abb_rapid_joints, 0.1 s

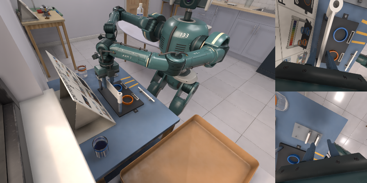R joints 121 79 -120 128 -86 87 105, 337 -326 110, 0 0 -100, -84 -54 0, 40. L joints 91 -7 -84 52 87 -95 143, 529 -73 130, 1 0 -100, -100 9 -1, 30. Torso joints 381. Base. Camera 818 429 599, -53 -52 -67, -74 67 7
T_ROB_R: MoveAbsJ [120.6,79.4,-120.3,128.1,-86.0,86.7,104.6], vmax, fine, tool0;
T_ROB_R: g_MoveTo 40.2;
T_ROB_L: MoveAbsJ [91.0,-7.0,-84.2,51.7,86.8,-94.9,143.4], vmax, fine, tool0;
T_ROB_L: g_MoveTo 29.6;
Set_torso [380.6];
Set_base [0.0,0.0,0.0];

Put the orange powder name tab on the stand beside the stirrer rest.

T_ROB_R: MoveAbsJ [120.6,79.4,-120.3,128.1,-86.0,86.8,103.6], vmax, fine, tool0;
T_ROB_R: g_MoveTo 23.2;
T_ROB_L: MoveAbsJ [91.0,-7.0,-84.1,51.7,86.9,-95.0,143.4], vmax, fine, tool0;
Set_base [-0.2,0.1,0.0];
